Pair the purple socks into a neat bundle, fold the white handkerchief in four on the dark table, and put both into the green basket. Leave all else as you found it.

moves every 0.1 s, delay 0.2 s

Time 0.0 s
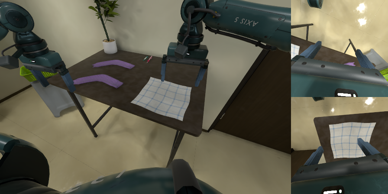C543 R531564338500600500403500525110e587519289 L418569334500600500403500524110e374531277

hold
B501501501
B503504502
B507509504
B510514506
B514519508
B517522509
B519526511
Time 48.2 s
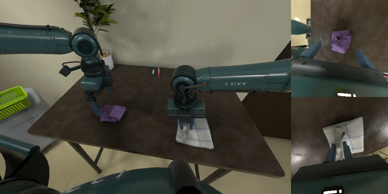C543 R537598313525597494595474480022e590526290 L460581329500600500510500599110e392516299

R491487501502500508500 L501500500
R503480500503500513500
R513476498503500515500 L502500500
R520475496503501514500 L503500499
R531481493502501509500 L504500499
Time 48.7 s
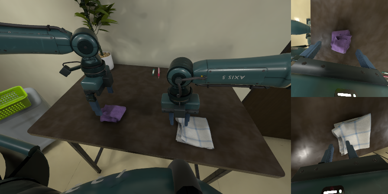C543 R533591314511599498597488479039e597525285 L460581329500600500510500599110e393516299

R540490491501501504500 L506500498
R544501491 L506500498
R543508491500501500500e528505469 L505500498
R534512492 L504500499
R522511495 L503500499
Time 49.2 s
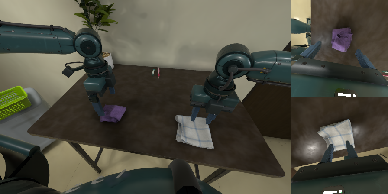C543 R553586310500600500597501478039e617526268 L463581329500600500510500599110e394515301

R511508498
hold
hold
hold
R498508500500498502500 L498513503500496500500
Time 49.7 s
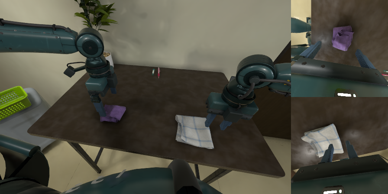C543 R561590308500600500597500477039e621528263 L464581328500600500510500599110e395515301

R497517500500496504500 L496526506500493500500
R497519500501496504500 L496529505500494500500
R498517500501497503500 L497525503501496500500
R499515500 L499522501
R500514500 L500521501e500513505
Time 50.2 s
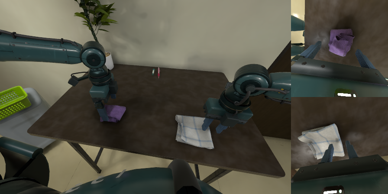C543 R560597308495600501598505483039e622532263 L462592330500600500502500600110e395519303

R499513500 L500519500
R499512500 L500517500
R500507500 L501510500
R500506500500500501469 L501504501500500500460
R498506500 L500501500499500500460
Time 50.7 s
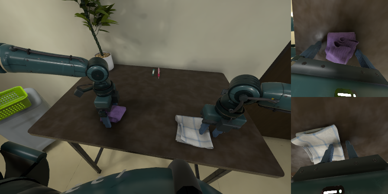C543 R560602308495600501598505483039e622535264 L462602330500600501501499600110e396525306

R494506501 L500500500499500500460
R490506501 L500500501500500500460
R492506501 L500500501500500500460
L501499500500500500490
R498506499499500500495 L500500500500500500490
